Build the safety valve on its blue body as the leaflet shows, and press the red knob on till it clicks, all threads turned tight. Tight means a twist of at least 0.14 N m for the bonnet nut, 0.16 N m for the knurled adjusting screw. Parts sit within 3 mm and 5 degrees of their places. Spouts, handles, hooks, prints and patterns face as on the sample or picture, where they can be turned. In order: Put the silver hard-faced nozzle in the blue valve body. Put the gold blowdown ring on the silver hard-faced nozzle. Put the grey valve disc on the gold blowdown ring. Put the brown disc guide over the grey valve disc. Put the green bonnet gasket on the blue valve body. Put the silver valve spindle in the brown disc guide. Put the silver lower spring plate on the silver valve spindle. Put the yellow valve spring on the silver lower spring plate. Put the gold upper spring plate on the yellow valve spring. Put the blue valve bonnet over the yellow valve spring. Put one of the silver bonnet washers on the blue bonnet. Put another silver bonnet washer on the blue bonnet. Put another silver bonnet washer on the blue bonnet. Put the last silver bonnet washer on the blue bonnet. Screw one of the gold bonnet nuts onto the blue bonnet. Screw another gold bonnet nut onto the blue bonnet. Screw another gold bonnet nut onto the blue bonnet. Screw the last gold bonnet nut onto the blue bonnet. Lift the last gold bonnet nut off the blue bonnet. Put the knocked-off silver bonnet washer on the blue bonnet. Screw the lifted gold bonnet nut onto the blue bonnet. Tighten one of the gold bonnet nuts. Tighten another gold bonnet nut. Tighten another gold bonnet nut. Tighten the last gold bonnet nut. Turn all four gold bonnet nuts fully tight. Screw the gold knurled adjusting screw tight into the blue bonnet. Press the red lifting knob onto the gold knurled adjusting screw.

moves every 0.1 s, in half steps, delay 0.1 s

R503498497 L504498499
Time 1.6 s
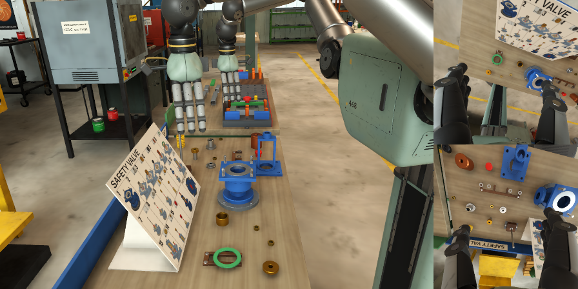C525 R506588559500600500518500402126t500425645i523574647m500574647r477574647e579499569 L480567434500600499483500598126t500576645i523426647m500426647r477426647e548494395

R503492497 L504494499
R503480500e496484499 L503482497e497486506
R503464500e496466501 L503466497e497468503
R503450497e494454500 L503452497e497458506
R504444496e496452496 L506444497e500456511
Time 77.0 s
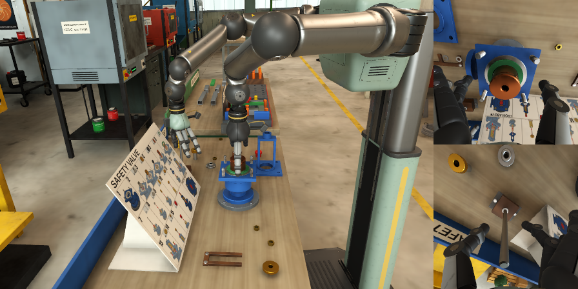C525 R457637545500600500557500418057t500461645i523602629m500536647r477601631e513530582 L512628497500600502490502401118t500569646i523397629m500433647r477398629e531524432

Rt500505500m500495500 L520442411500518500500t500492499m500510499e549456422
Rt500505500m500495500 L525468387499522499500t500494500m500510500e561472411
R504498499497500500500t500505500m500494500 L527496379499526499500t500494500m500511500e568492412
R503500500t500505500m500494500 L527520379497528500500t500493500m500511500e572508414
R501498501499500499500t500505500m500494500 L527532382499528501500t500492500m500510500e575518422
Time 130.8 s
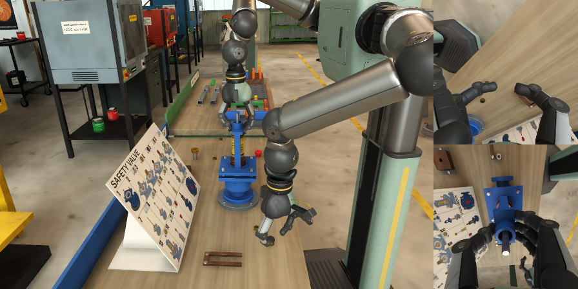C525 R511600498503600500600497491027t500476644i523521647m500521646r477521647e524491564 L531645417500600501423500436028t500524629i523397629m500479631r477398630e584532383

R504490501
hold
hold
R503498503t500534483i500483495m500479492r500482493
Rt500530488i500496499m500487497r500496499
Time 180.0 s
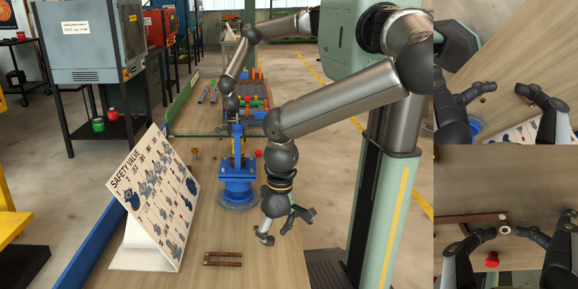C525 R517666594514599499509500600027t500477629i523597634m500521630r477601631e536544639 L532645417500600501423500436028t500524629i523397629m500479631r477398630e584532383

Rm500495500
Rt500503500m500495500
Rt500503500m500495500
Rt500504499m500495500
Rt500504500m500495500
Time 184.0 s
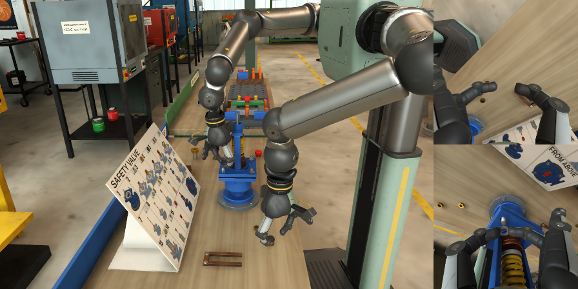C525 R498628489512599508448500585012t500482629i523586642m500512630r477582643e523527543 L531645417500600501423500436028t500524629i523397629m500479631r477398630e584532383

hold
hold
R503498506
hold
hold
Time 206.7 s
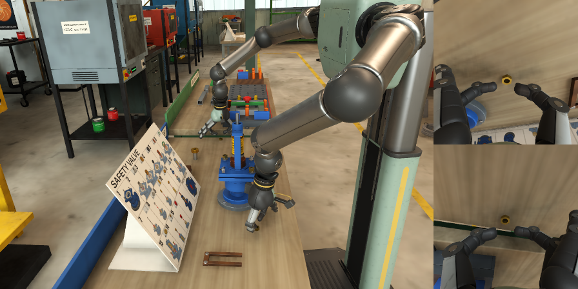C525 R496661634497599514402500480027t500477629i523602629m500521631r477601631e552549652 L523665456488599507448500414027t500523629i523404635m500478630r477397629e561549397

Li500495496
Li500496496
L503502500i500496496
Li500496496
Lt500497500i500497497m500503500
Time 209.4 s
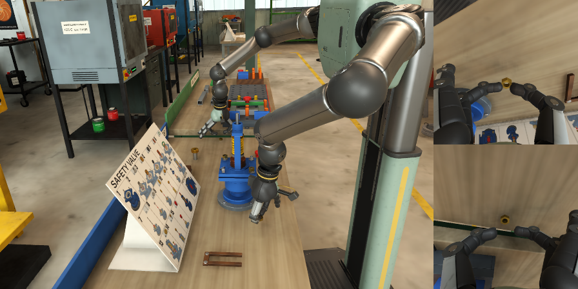C525 R496661634497599514402500480027t500477629i523602629m500521631r477601631e552549652 L526657459488599508448500414011t500516629i523412640m500487630r477407637e562545396

L558412580499468499500r500506504
L541420586499454499500i500506503r500507504e413480568
L521430585500448500500i500505502r500505503e401472590
L507436588500442500500e393456614
L487440599500434497500i500502501r500504502e390422645
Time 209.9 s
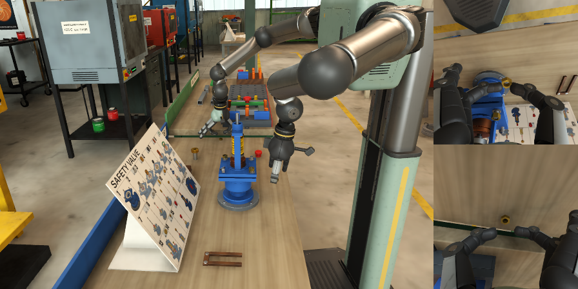C525 R496661634497599514402500480027t500477629i523602629m500521631r477601631e552549652 L539635479485599504476500403011t500516629i523420644m500487630r477415642e547538408

L466444608500428497500e408394664
L443462599499436499500e441400646
L429486582500450500500r500503501e468444608
L440508550503468500500e486492558
L463520519503486500500
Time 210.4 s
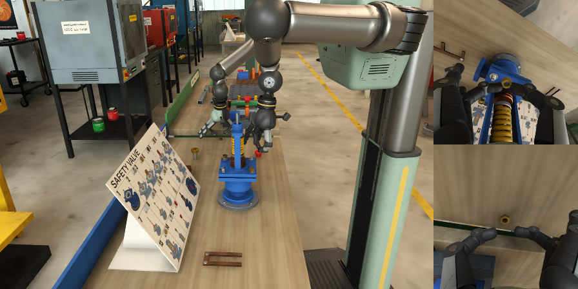C525 R496661634497599514402500480027t500477629i523602629m500521631r477601631e552549652 L528624505486599495532499405011t500516629i523422645m500487630r477419644e527517446

L484516504r500502501
hold
L503498500501500501500
L503498500
L501500499
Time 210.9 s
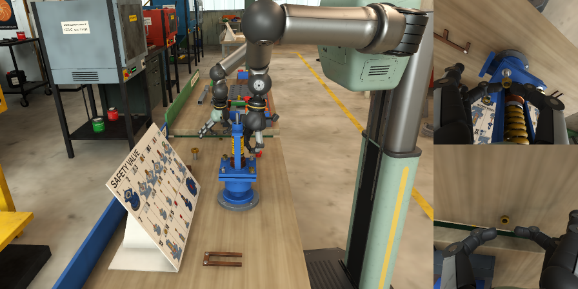C525 R496661634497599514402500480027t500477629i523602629m500521631r477601631e552549653 L523626508487599495539500408011t500516629i523422645m500487630r477422645e526519448

L501504499
L503506497
L504508499
L506508500
L504508501
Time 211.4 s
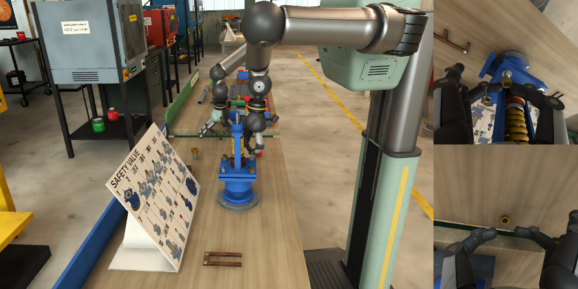C525 R496661634497599514402500480027t500477629i523602629m500521631r477601631e552549653 L523628508487599495539501408011t500516629i523422645m500487630r477422645e526520449

L503508500
L501508499
L501508499
L501508499
L501508499
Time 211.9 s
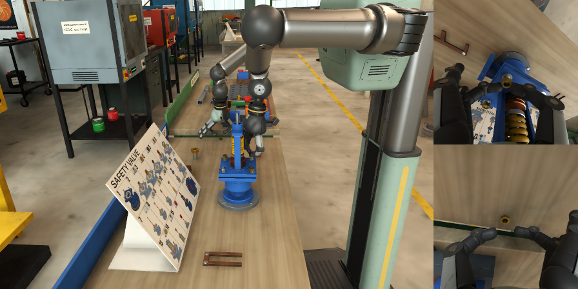C525 R496661634497599514402500480027t500477629i523602629m500521631r477601631e552549653 L523630509487599495538500408011t500516629i523422645m500487630r477422645e526522449

L501504499
hold
hold
R501512496
R501526496
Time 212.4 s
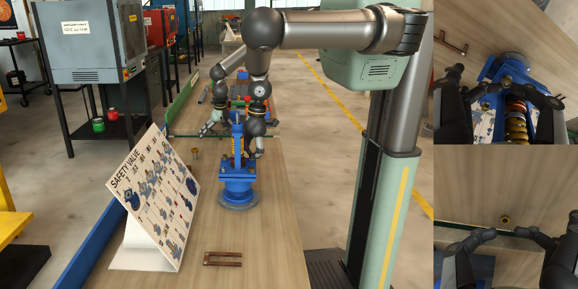C525 R496661634497599514402500480027t500477629i523602629m500521631r477601631e552549653 L523631509487599495538501408011t500516629i523422645m500488630r477422645e526523449

R503530497
R501526499
R501514499
hold
Ri500499501
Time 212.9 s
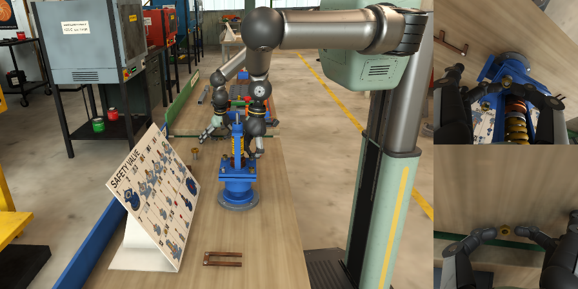C525 R496668634497599514402500480027t500477629i523603629m500521631r477601631e551552650 L523631509487599495538501408011t500516629i523422645m500488630r477422645e526523449

hold
Rt500502500i500500501m500498500r500502498 Lt500495497m500507497
R501498499t500505500m500495500 Lt500498499m500502499
Rm500495500 L504498499t500501500m500499500
Rt500504500m500495500 L516488490
Rt500503500m500495500 L530474476t500502500m500498500
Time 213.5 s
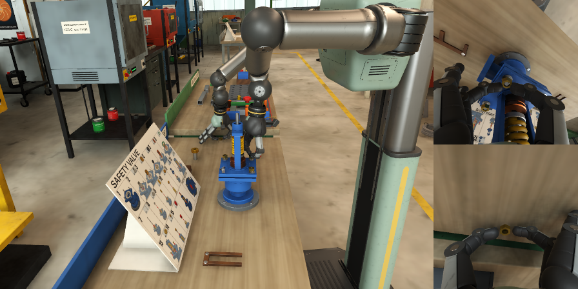C525 R496668634497599514402500480020t500480629i523602629m500518631r477600631e551552651 L523631509487599495538501408011t500516629i523422645m500488630r477422645e526523449

R503498497t500503500m500495500 L549462444499500499500t500502500i500497499m500498500r500497499
R503498497t500503500m500495500 L559460415500502497500t500505500i500488493m500495500r500487493e528466417
Rt500500499m500498499r500502498 L560464392501504496500t500508500i500484491m500491500r500485491e544468388
Rt500502498i500499501m500495497r500500499 L549468381503504494500t500510500i500484490m500489500r500487492e566474370
Rt500504497i500495504m500492495r500497503 L535474372503504494500t500511500i500487491m500488500r500488491e592480356
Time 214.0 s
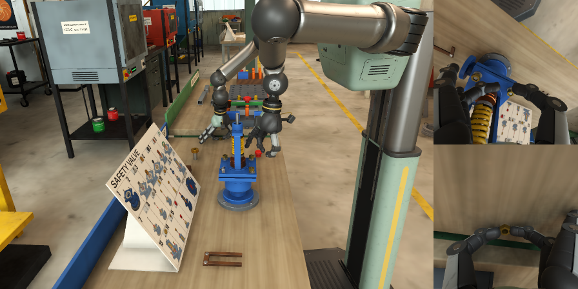C525 R496667634497599514402500480013t500482630i523602630m500514632r477600631e551552650 L535623491488599496537500407021t500521629i523412640m500482630r477412640e532516431

Rt500505497i500492506m500492495r500494505 L525478365502504493500t500512502i500491493m500488502r500490492
R503496500t500506497i500493506m500491495r500494505 L512480363502506493500t500513507m500488507
R503492500m500491496r500494504 L499484364502506493500t500513512m500488511
R503486500i500494505r500495503 L485492364502504493500t500511513i500499499m500489513r500498498e634514412
R500478497i500493506r500496503 L473500365500504494500t500511510i500499499m500489510e610516441
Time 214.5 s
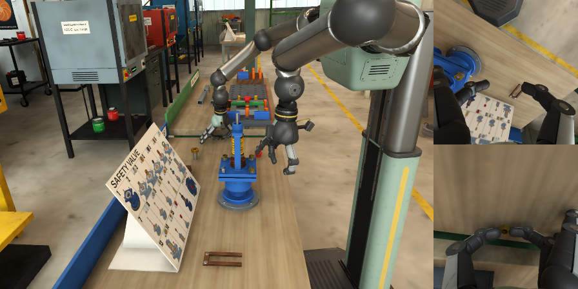C525 R496667633497599514402499480012t500483628i523599633m500512630r477592638e551552651 L539617456494600499532501405057t500538635i523398630m500463637r477399630e564515393

R495468480500494500500i500493505r500494504 L460512372500504494500t500510505m500490505e578520463
R488462459500482500500 L448524380500504494500t500511502m500490502e537518484
R484454426500458500500t500506497i500497502r500499501 L441538396500504497500t500512500m500490500e503520497
R483448402500438500500r500500499 L443548421499504499500m500492500e483524503
R488450398501424499500 L463550453e477532505
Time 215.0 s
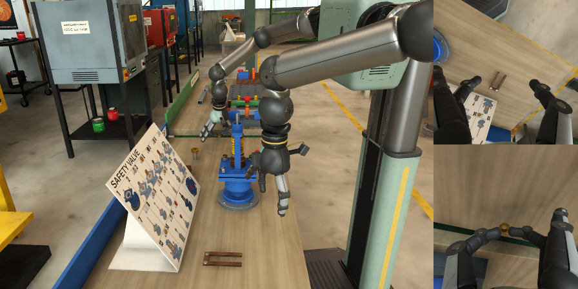C525 R493658625495599513406499465011t500483629i523587641m500512630r477586642e549549650 L527621423499600501529501404091t500555645i523397629m500447647r477398629e583520384

R492456405501418499500 L482538481e480526505
R494458414500414500500r500495502 L494520497e489514503
R499464421500416500500r500493504
R500468425499416499500
R498468426499416499500e475486477
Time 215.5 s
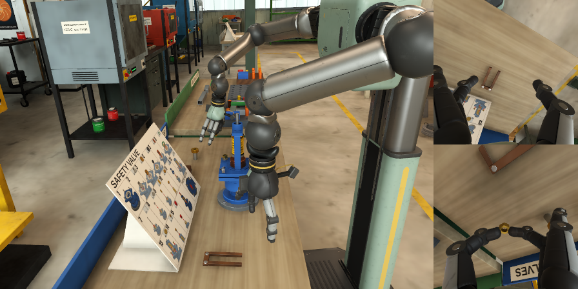C525 R490647599487599507457500410011t500483629i523587642m500512630r477582643e542545645 L521630416500600500528500404100t500559645i523397629m500442647r477398629e579525384

R500470431500416500500e475484477
R498470432500414500500e474482476
R501474435500416500500e474486473
R501474435499418499500e474484473
R502474436499416499500
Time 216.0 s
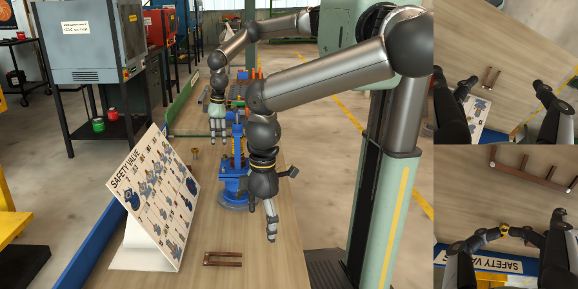C525 R489639580487599496534501406011t500483629i523587642m500512630r477579645e536541640 L521630416500600500528500404100t500559645i523397629m500442647r477398629e579525384

R502474436500414500500
R502474436500414500500
R504476438500416500500
R504476438500414500500
R504476438500414500500e464476440
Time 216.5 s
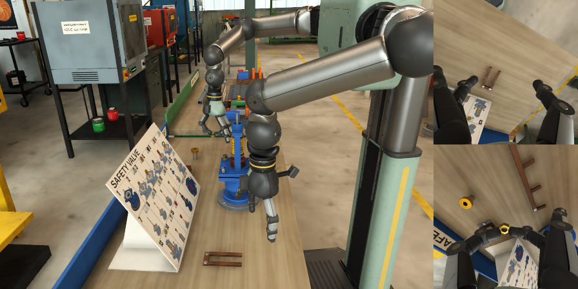C525 R489633562494599488591500458011t500483629i523587642m500512630r477579645e528537630 L521630416500600500528500404100t500559645i523397629m500442647r477398629e579525384

R505478436500416500500
R504478435500418500500
R507478435500416500500
R507476432500416500500
R510478432500416500500
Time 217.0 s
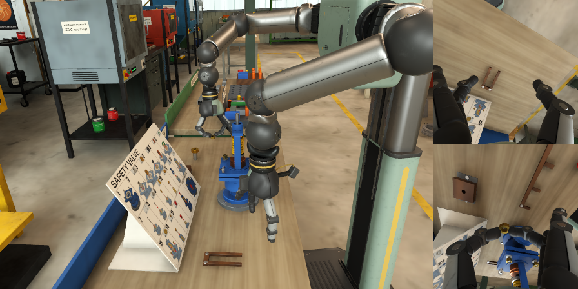C525 R490626544505599487593500537011t500483629i523587642m500512630r477579645e519531613 L521630416500600500528500404100t500559645i523397629m500442647r477398629e579524385

R510478429500416500500
R511480428500416500500e485468401
R513480424500416500500e490466395
R514480420500416500500e499472387
R517482414499416499500e508472378
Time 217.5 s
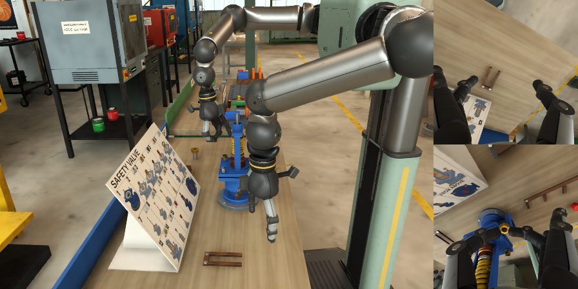C525 R492621524513599495539500592011t500483629i523587642m500512630r477579645e514523588 L521630416500600500528500404100t500559645i523397629m500442647r477398629e580525384

R520488406499416499500e518480369
R524494399500418500500
R530510399499426501500
R531526406499438501500
R524536438499462501500
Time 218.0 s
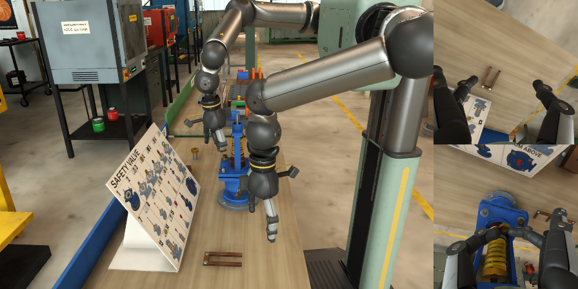C525 R497620497513599505464500593011t500483629i523587642m500512630r477579645e519518554 L521630416500600500528500404100t500559645i523397629m500442647r477398629e579525384

R513534473499484501500
R506520497
hold
hold
R504498501500500500500
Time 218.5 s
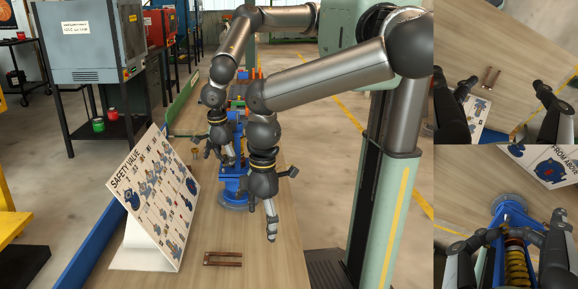C525 R499626488512599507448500585011t500483629i523587642m500512630r477579645e523523543 L521630417500600500528500404100t500559645i523397629m500442647r477398629e579525385

hold
L503498500
hold
R501500507 L501496504
R501500510
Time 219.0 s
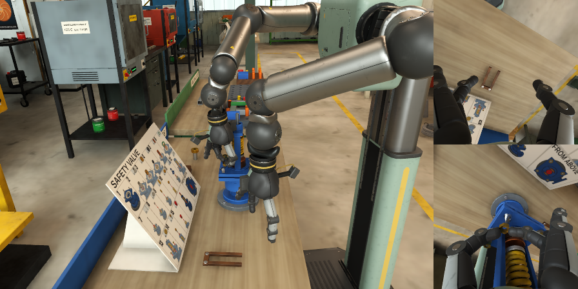C525 R500626488512599508448500585011t500483629i523587642m500512630r477579645e523523543 L521630416500600500528500404100t500559645i523397629m500442647r477398629e580525384

L501496504
hold
hold
hold
R500500503
R499502501
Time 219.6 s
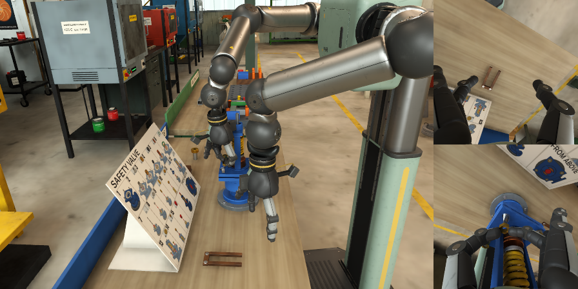C525 R500627489512599507448500585011t500483629i523587642m500512630r477579645e523523543 L521630417500600500528500404100t500559645i523397629m500442647r477398629e579525384

R497504500
R496504499
R497504500
R499506501 L503498503
R500508503
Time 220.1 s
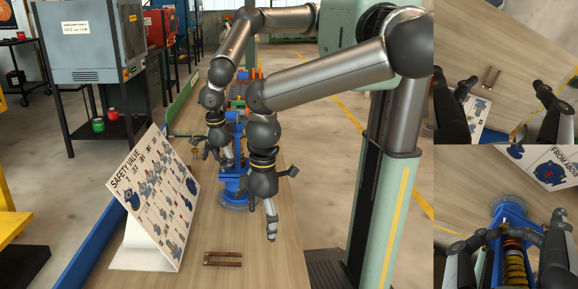C525 R498628488512599507448500585011t500483629i523587642m500512630r477579645e524524542 L521630417500600500528500404100t500559645i523397629m500442647r477398629e579525384

R501508504
R503498503
R503496503
hold
hold
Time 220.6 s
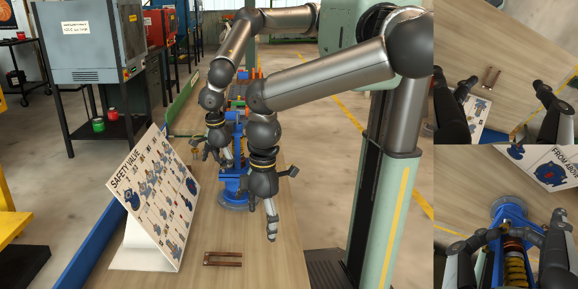C525 R498629488512599507448500585011t500483629i523587642m500512630r477579645e524524541 L521630417500600500528500404100t500559645i523397629m500442647r477398629e579525384

hold
hold
hold
R501494504
R501492504
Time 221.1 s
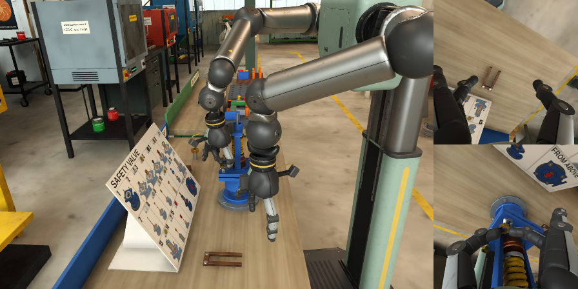C525 R498629488512599507448500585011t500483629i523587642m500512630r477579645e524524541 L521630417500600500528500404100t500559645i523397629m500442647r477398629e579525384

hold
hold
hold
R503500503
R500504503
R500508503
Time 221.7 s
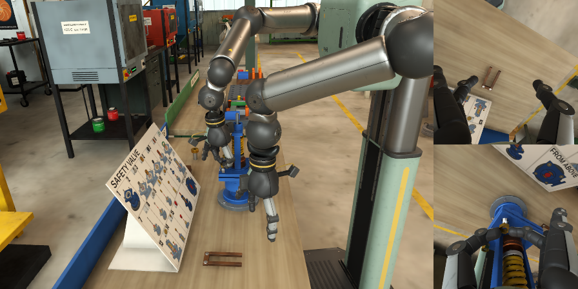C525 R498628488512599507448500585011t500483629i523587642m500512630r477579645e524524542 L521630417500600500528500404100t500559645i523397629m500442647r477398629e579525384

R503508503
R504510504
R503508503
R503506503
hold
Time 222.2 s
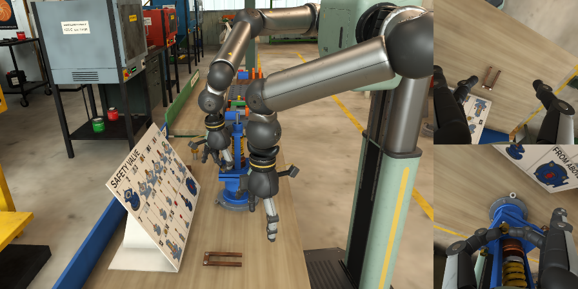C525 R498631488512599508448500585011t500483629i523587642m500512630r477579645e524526541 L521630417500600500528500404100t500559645i523397629m500442647r477398629e579525384

Rt500507496m500491496
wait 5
R504500501
hold
hold
R504496501
R504494501
R504490501
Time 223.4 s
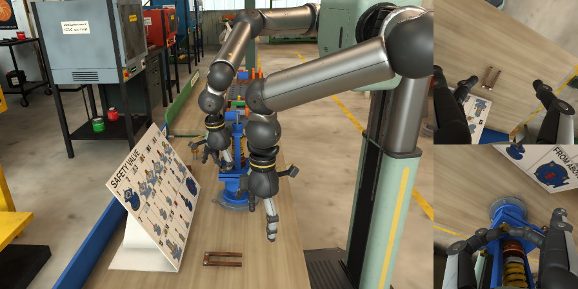C525 R498631488512599508448500585010t500484629i523587642m500512631r477579645e524526541 L521630417500600500528500404100t500559645i523397629m500442647r477398629e579525384

R504486504
R503500503t500505498m500489494
Rt500503500m500493497
hold
Rt500503500m500496498
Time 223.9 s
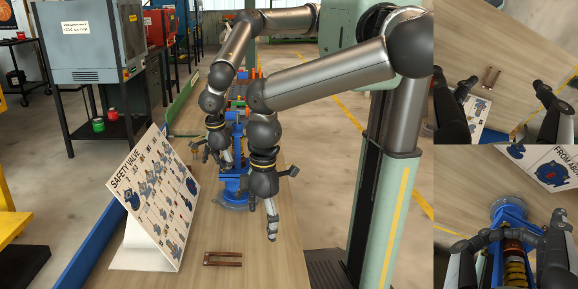C525 R498631488512599507448500585000t500489626i523587642m500504628r477579645e524526541 L521630417499600500528500404100t500559645i523397629m500442647r477398629e579525384

Rt500504500m500495498
Rt500504499
Rt500503499i500503498r500500499
Rt500498500i500504497m500501499r500507496
Rt500490501i500510492m500511501r500514492
R503498503t500486503i500516488m500518502r500518489
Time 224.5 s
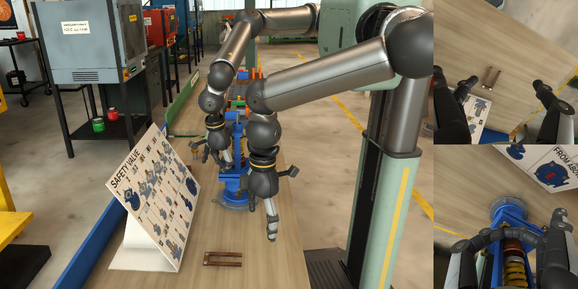C525 R498631488512599507448500585000t500489627i523587641m500505629r477582643e524526541 L521630417500600500528500404100t500559645i523397629m500442647r477398629e579525384

Rt500488502r500518487
Rm500509501r500512491
Ri500506494
Rt500499500
hold
Ri500502498
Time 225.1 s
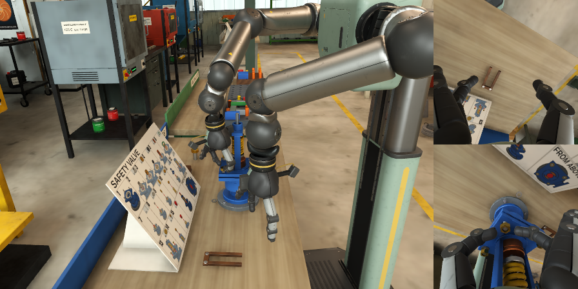C525 R498631488512599507448500585027t500477629i523599632m500521631r477603629e524526541 L521630417500600500528500404100t500559645i523397629m500442647r477398629e579525384

hold
Ri500502498
hold
R504500504
R504502504i500505496
R504502504
Ri500503497
R503500503i500503497
Ri500503497
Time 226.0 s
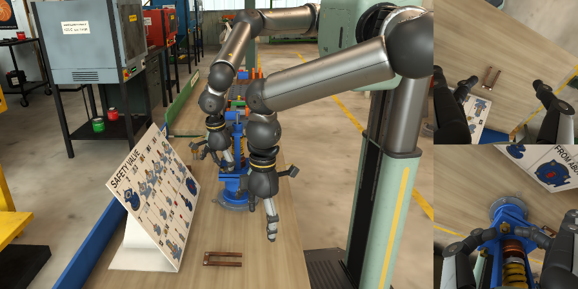C525 R498631488512599508448500585027t500477629i523600631m500521631r477603629e524526541 L521630417500600500528500404100t500559645i523397629m500442647r477398629e579525384

Ri500503498
hold
Rt500502500i500503497m500498500
R501500504t500505500m500495500
R499500504
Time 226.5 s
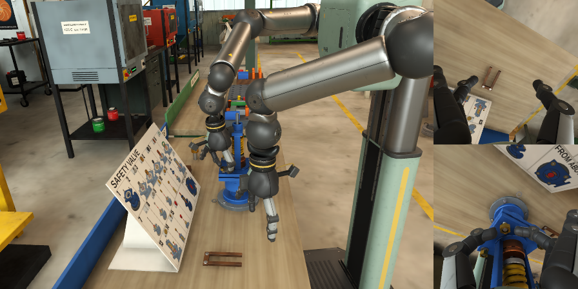C525 R498632488512599507448500585026t500477629i523601630m500521631r477603629e524526541 L521630417500600500528500404100t500559645i523397629m500442647r477398629e579525384

R499500504t500504500m500495500
Rt500503500m500495500
Rt500498500m500495500
Rm500495500
Rm500495500
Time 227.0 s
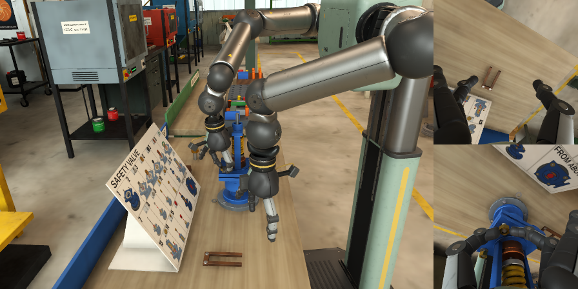C525 R497632488512599507448500585014t500481629i523603629m500514631r477603629e524527541 L521630417500600500528500404100t500559645i523397629m500442647r477398629e579525384

Rt500502499m500498499
Rt500506497i500496504m500493495r500498502
R503498500500496500500t500510495i500494505m500489492r500494505
R501498501500488500500i500494505m500488493r500492506e506510489
R501498501500478500500t500509496i500494505m500487493r500493506
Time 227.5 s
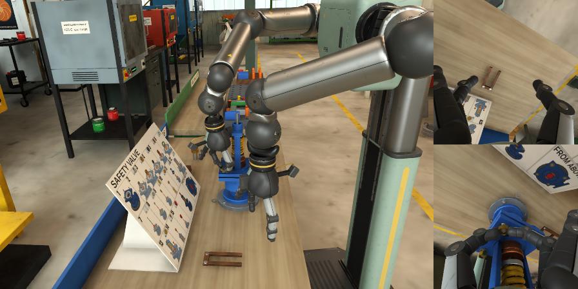C525 R497632489512599508447500585011t500482628i523600631m500511630r477601631e524526541 L521630417500600500528500404100t500559645i523397629m500442647r477398629e579525384

R501498501500472500500i500494505r500494505
R503498503500468500500t500509496i500493505m500486492r500493505
R503498503500470500500i500494504
R503498503500472500500
R503498503500478500500i500495503r500501499
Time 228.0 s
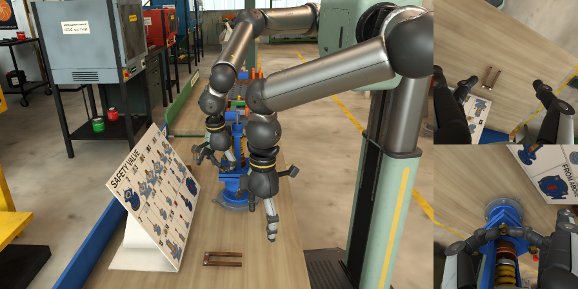C525 R497631488510599510428500569012t500482629i523590639m500512631r477588641e526525538 L521630417500600500528500404100t500559645i523397629m500442647r477398629e579525384

R503498503500488500500i500495503
hold
Ri500496502
hold
hold
Rt500511494i500497501m500483489
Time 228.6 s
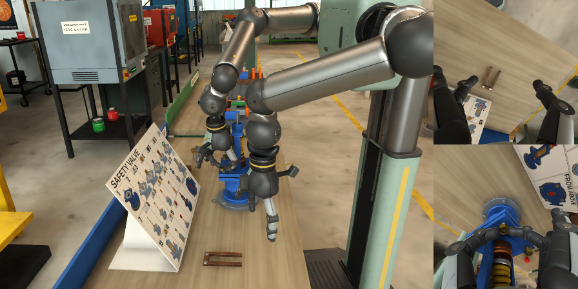C525 R497631488509599511421500562012t500481629i523583643m500512631r477584643e526524537 L521630417500600500528500404100t500559645i523397629m500442647r477398629e579525384

R503498503500506500500t500512493i500497501m500482488
R503496503500512500500i500497501
R503496503500514500500i500497501
R503496503499514501500
R503494503499510501500
